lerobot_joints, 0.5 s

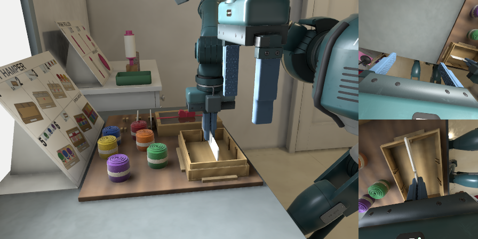R joints 123 25 -122 115 -68 67 -12, 376 -93 78, -1 -5 -100, -100 2 1, 2. L joints 124 46 -95 105 118 -103 60, 399 196 254, 0 0 -100, 0 -100 0, 110. Torso joints 245. Base. Camera 527 539 357, -11 -93 -34, -99 13 -3
{"right_j1.pos": 123.1, "right_j2.pos": 25.3, "right_j3.pos": -121.6, "right_j4.pos": 115.5, "right_j5.pos": -68.0, "right_j6.pos": 67.2, "right_j7.pos": -12.2, "right_grip.pos": 2, "left_j1.pos": 124.1, "left_j2.pos": 46.5, "left_j3.pos": -95.1, "left_j4.pos": 104.6, "left_j5.pos": 118.0, "left_j6.pos": -102.9, "left_j7.pos": 60.4, "left_grip.pos": 100, "t1.pos": 244.6, "forward.pos": 0.0, "left.pos": 0.0, "turn_left.pos": 0.0}

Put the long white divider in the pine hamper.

{"right_j1.pos": 120.6, "right_j2.pos": 27.1, "right_j3.pos": -122.9, "right_j4.pos": 116.8, "right_j5.pos": -71.4, "right_j6.pos": 63.1, "right_j7.pos": -12.0, "right_grip.pos": 0, "left_j1.pos": 124.1, "left_j2.pos": 46.4, "left_j3.pos": -95.1, "left_j4.pos": 104.6, "left_j5.pos": 118.0, "left_j6.pos": -102.9, "left_j7.pos": 60.4, "left_grip.pos": 100, "t1.pos": 244.6, "forward.pos": 0.0, "left.pos": 0.0, "turn_left.pos": 0.0}
